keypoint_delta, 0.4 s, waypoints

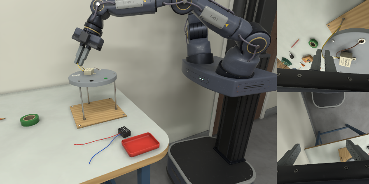R 94 -54 1012, 0 100 0, 29 0 -96, 110. L -238 173 740, -42 87 -27, 90 34 -27, 8. Camera 1172, 0 38 92, 100 1 0

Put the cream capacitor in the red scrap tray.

R500500500500500500500500500 L519489489515506484461487541
